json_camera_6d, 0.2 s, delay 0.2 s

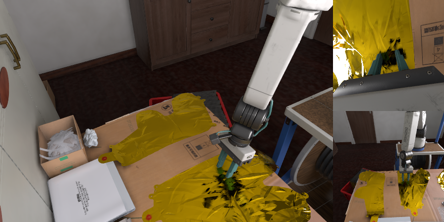R 191 189 791, -19 83 53, -48 -55 68, 36. Camera 688, -7 -75 -65
{"arm": {"position": [0.191, 0.189, 0.791], "rotation": [-0.855, 0.122, -0.504, -0.481, -0.549, 0.684], "gripper": 0.036}}

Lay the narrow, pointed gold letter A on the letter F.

{"arm": {"position": [0.190, 0.193, 0.793], "rotation": [-0.854, 0.121, -0.505, -0.481, -0.550, 0.683], "gripper": 0.036}}
